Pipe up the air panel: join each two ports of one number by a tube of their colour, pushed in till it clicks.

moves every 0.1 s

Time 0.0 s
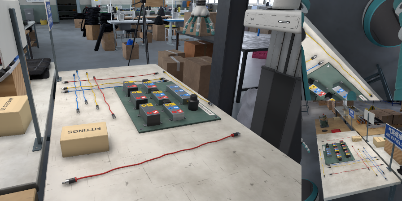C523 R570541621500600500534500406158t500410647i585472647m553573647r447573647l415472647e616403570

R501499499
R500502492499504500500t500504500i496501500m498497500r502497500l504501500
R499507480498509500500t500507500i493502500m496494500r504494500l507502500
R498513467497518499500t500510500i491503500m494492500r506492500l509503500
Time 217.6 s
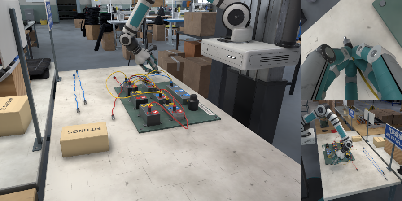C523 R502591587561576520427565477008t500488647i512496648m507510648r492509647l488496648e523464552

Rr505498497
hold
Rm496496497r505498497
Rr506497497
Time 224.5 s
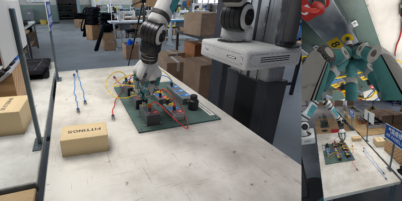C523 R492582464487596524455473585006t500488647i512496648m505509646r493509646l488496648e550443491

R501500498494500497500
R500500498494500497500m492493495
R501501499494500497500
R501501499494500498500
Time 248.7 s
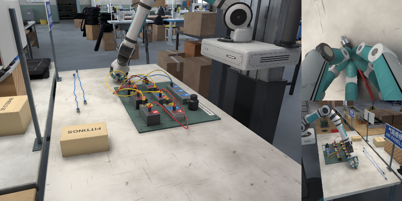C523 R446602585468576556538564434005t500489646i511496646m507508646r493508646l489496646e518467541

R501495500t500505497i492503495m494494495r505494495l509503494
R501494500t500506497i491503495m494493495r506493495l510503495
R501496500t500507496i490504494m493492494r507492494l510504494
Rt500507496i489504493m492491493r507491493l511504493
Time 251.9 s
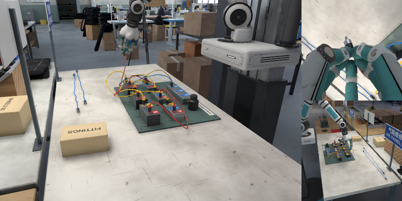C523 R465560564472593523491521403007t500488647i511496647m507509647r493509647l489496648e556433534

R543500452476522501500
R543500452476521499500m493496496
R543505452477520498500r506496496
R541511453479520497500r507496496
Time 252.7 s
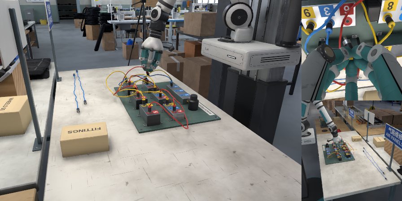C523 R494576530479596481440472425007t500488647i511496647m507509646r493509647l488496648e561430532

R503524499495504498500
R501509500498502500500
R501501500m492497496
R501499500500500500500r508497496
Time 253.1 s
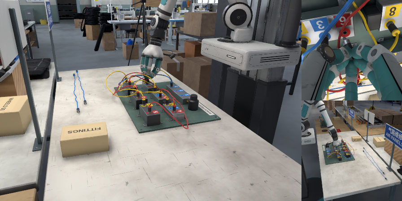C523 R494582529479595477436469429006t500488647i511496647m506508647r493508647l488496648e555433534

hold
hold
R501499501
R503501500
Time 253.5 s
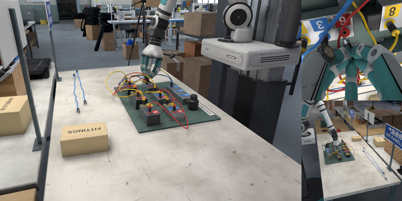C523 R494582529479595477436469429006t500488647i511496647m506508647r493508647l488496648e555433534

R505503499r509497496
R504504499
R501504499
R499503499
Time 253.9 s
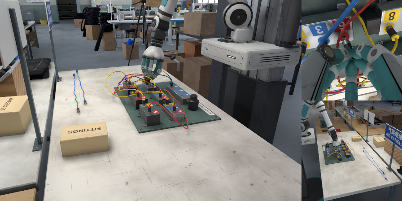C523 R495584529479595477436469429006t500488647i512496647m506508647r493508647l488496648e554434534

R498503500
R498503500
R498502499r509497496
R499502500
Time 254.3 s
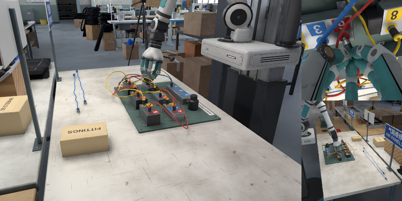C523 R494585529479595477436469429006t500488647i512496647m507508647r493509647l488496648e552435534

R501503501
R503502503r509497496
R505501505m492497496
R505500505
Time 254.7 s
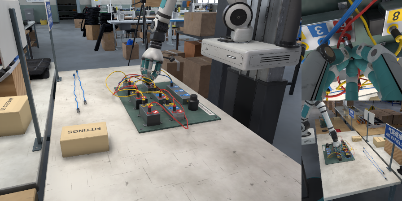C523 R495586529479595477436469429007t500488647i512496647m507509647r494509647l488496648e552435535

Rr509496496
hold
hold
R502501500501500498500
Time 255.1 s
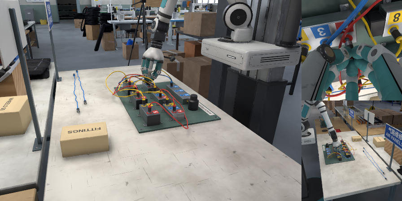C523 R495586530479595477436469429007t500488647i512496647m507509647r494509647l488496648e552435535

R502501501503500497500m492496495
R502501501504500496500r509495495
R503501501505500495500
R503501501505499495500r508495495
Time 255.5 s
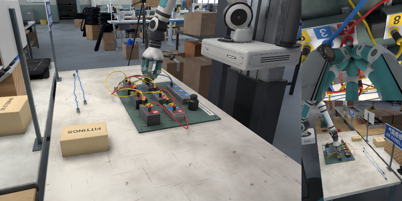C523 R496585530484597482435476428006t500488647i512496647m507509646r494509647l488496648e552434533

R503500502505500495500m491496496
R503501502505500496500
R502502501504500497500
R502505501
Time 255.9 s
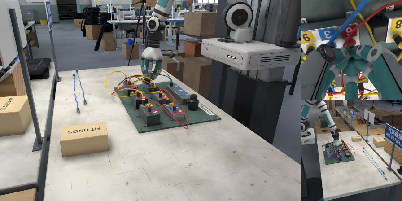C523 R496585531489599489434485427005t500488647i512496647m506508646r494508646l488496648e552434532

R503507501501500498500r508497496
R504509500m492497497
R503511500
R504513499m492498498r508498497
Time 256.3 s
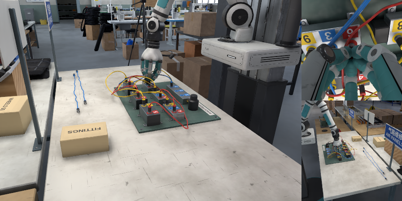C523 R496586531490599490434485427004t500488647i512495647m506507646r494507645l488495648e551435532

R505514499r508499498
R505514500m493499498
R505514500r508500499
hold
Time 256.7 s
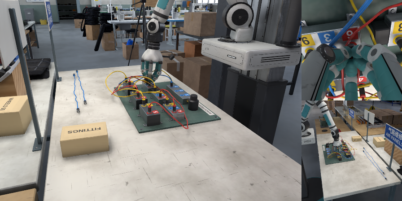C523 R496587531489599490434485426003t500488647i512495647m506507646r495506644l488495648e550435532

Rm493501499r507501500
R504510500
R503506500r506502501
R503502500m493502499r506503501
R502499500
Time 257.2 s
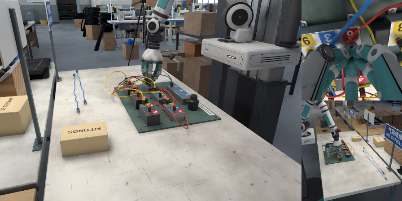C523 R497587531490599490434486426005t500488647i512495647m506508647r495507646l488496648e550435532

R501497500t500499499i500501499m494503498r504504500l500500498
R501496500t500496500i503499500m496505498r501506500l497499499
Rt500492499i507498499m498508497r498510499l493498499
R500498500t500490500i509497500m501511497r495513499l491497500
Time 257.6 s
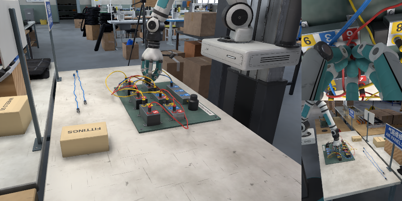C523 R497586531491599490434487426013t500484647i514495647m508513647r493512647l486495646e551435532

Rt500489500i511497500m504514497r493516499l489496500
Rt500489500i511496500m508516498r491519499l489496500
Rt500489500i512496500m511517499r489519499l488496500
Rt500490500i511496500m511507502r488518499l489497500
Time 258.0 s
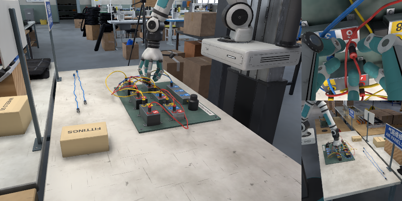C523 R497586531491599490434487426046t500471646i527491646m514529643r484528644l474491646e551435532

Rm507501503r489514500l490497501
Ri504499500r492509501l491498501
R500499501m501498501r495505502l492498501
R500496501t500506499i492503498m498495499r499498501l505502499
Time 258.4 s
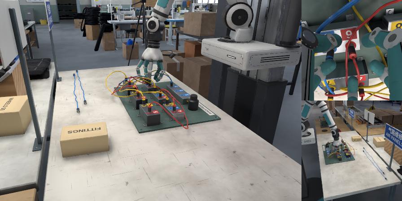C523 R497586531491599490434487426062t500465646i534489646m521530646r475537644l468490645e551435532

R500490501t500514495i481506492m491486493r509485497l517506493
R500475501t500521490i471509485m484478487r517475490l528509486
R501462500t500493501i508498502m503504502r502496502l492497502
R501459500t500486505r497504505
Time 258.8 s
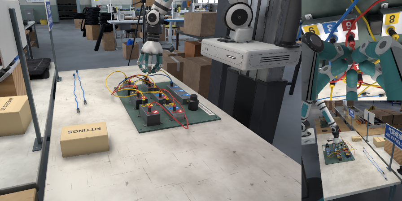C523 R497576531491599490434486426026t500479640i514495638m511515639r486520640l486495638e561430530

R501464500
R501479501i509497503r497505502l491497503
R501493501
hold
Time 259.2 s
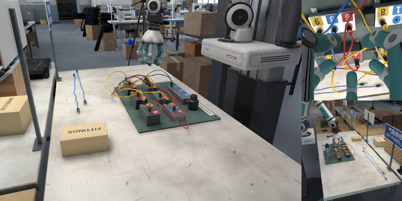C523 R497566531491599490434486426055t500464647i534489646m521529646r479529646l466489646e570427529

hold
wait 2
R500500501
hold
hold
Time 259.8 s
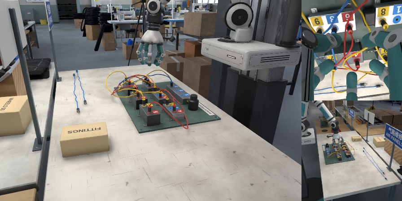C523 R497566531491599490434486426056t500464647i534489646m521529646r479529646l466489646e569427529

hold
B500497500
B500490500
R500500501 B501479500
B502468500
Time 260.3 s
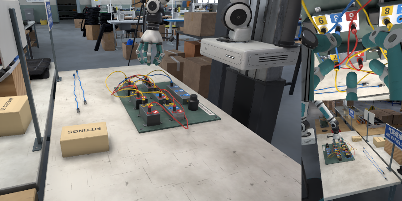C523 R495566535491599490434487426056t500464647i534489646m521529646r479529646l466489646e567427534

B502458500
B502449500
B502443500
B502439500
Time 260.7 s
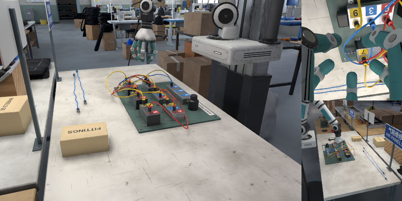C523 R487566555491599490434486426056t500464647i534489646m521529646r479529646l466489646e559427554

B503437500
B503436500
B503437500
B502439500
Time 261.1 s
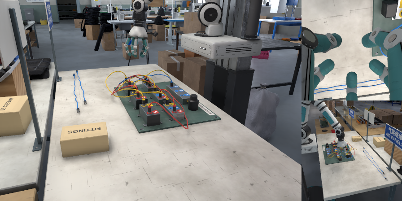C523 R476566582491599490434486426056t500464647i534489646m521529646r479529646l466489646e548427580

B502445500
B502452500
B502460500
B501470500
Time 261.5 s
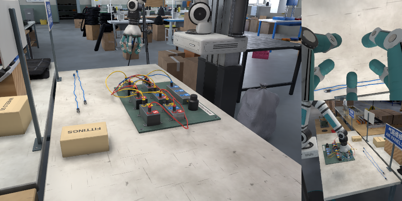C523 R467566602491599490434486426056t500464647i534489646m521529646r479529646l466489646e540427600

B500480500
B500491500
hold
hold
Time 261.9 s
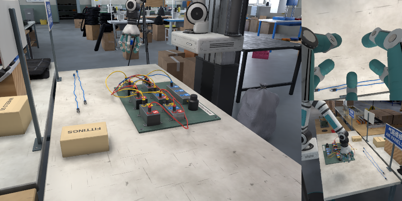C523 R465566607491599490434486426056t500464647i534489646m521529646r479529646l466489646e538427605

hold
hold
hold
hold
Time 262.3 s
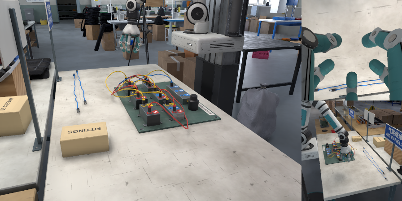C523 R465566607491599490434486426056t500464647i534489646m521529646r479529646l466489646e538427605

hold
R489502502502497501500
R475506503505494501500
R460510505509490502500
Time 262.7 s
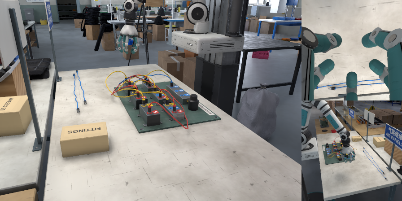C523 R460567608491599493437489423056t500464647i534489646m521529646r479529646l466489646e533429605

R449513506512485503500
R444514506515481503500
R443514506518478502500
R444514506520477501500
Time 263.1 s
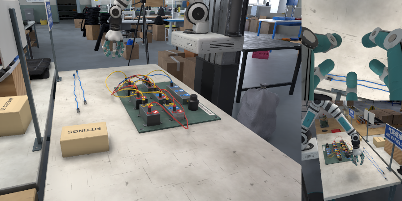C523 R436574610487598512461506408056t500464647i534489646m521529646r479529646l466489646e514438603

R444514507521476500500
R443513507522476498500
R443514506523476497500
R443514506522478495500
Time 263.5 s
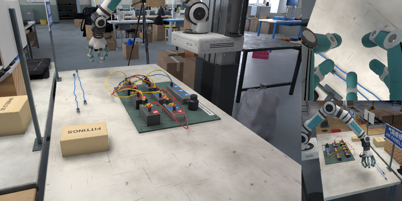C523 R410580613481591537497537407056t500464647i534489646m521529646r479529646l466489646e496453597

R444514507521480494500
R445514507519483494500
R448513507516486495500
R459509506511490497500
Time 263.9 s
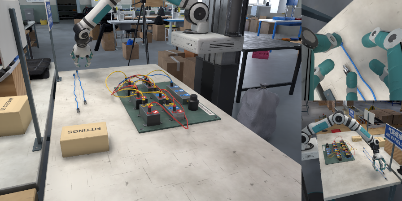C523 R385586616477580556524560424056t500464647i534489646m521529646r479529646l466489646e481476592

R472506505507494498500
R487502503
R497500501
hold
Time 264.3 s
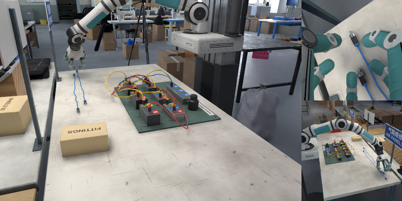C523 R377588617476577559529564429056t500464647i534489646m521529646r479529646l466489646e478485591

hold
R498510509t500502500i499500500m499499500r500499500l501501500
R496520517t500505500i495501500m497496500r502496500l505502500
R496523517t500508500i492502500m495493500r505494500l508503500
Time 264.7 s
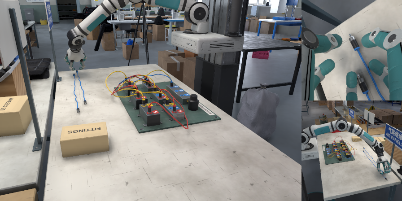C523 R376593621476577559529564429053t500466647i533489646m520528646r479528646l467489647e476489593

R497519511500501500500t500505500i494502500m494492500r506492500l505501500
R499516505t500505500i495502500m497496500r503497500l505501500
R501512502t500506500i495502500m497496500r503496500l506502500
R502507500t500509500i492503500m496495500r504495500l508503500
